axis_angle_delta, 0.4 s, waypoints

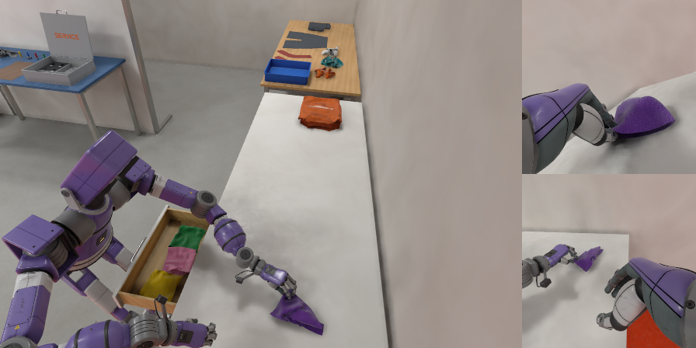R 580 -134 953, -11 55 -83, 99 9 -8, 38, tips 15 20 124, 21 73 125, 4 74 125, -13 74 122. L 790 129 832, 65 -7 -76, -75 8 -65, 1, tips 15 -37 125, 21 -50 126, 4 -55 126, -12 -56 122. Base. Camera 894 -457 1956, -28 70 -66, 92 38 2

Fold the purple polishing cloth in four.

right gripper: 3.8; thumb: 0.0 0.0 0.0; index: 0.0 0.0 0.0; middle: 0.0 0.0 0.0; ring: 0.0 0.0 0.0
left position: -0.1 0.1 0.0; gripper: 0.0; thumb: 0.1 -1.2 -0.2; index: 0.0 0.5 -0.1; middle: 0.0 0.8 0.0; ring: 0.0 0.8 0.0
base: 0.0 0.0 0.0
